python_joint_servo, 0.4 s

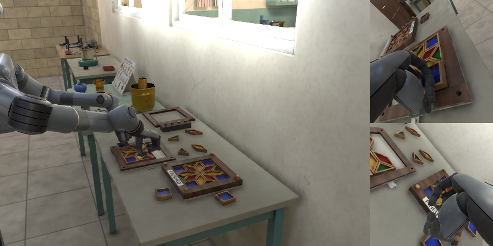R joints 49 86 -72 121 50 -37 47, 560 -251 957, 0 0 -100, 94 35 0, 4, tips 17 32 108, 25 61 109, 6 43 75, -13 40 67. L joints 25 44 -38 101 74 -58 -39, 539 114 852, 3 -7 -100, -27 96 -7, 0, tips 17 -38 107, 25 -53 108, 6 -45 63, -13 -42 57. Torso joints 711. Base. Camera 242 -1384 1547, 36 86 -37, 92 -39 -2
right.servo_j([0.860, 1.500, -1.252, 2.113, 0.878, -0.640, 0.819])
right.gripper.move(0.004)
right.move_thumb(0.017, 0.032, 0.108)
right.move_index(0.025, 0.061, 0.109)
right.move_middle(0.006, 0.043, 0.075)
right.move_ring(-0.013, 0.040, 0.067)
left.servo_j([0.438, 0.768, -0.660, 1.762, 1.291, -1.017, -0.682])
left.gripper.move(0.000)
left.move_thumb(0.017, -0.038, 0.107)
left.move_index(0.025, -0.053, 0.108)
left.move_middle(0.006, -0.045, 0.063)
left.move_ring(-0.013, -0.042, 0.057)
torso.move(0.711)
base.move(0.000, 0.000, 0.000)

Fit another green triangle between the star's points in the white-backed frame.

right.servo_j([0.860, 1.499, -1.252, 2.113, 0.877, -0.640, 0.819])
right.move_index(0.026, 0.061, 0.109)
left.servo_j([0.443, 0.748, -0.674, 1.728, 1.285, -1.003, -0.700])
left.move_thumb(0.018, -0.043, 0.104)
left.move_index(0.025, -0.049, 0.106)
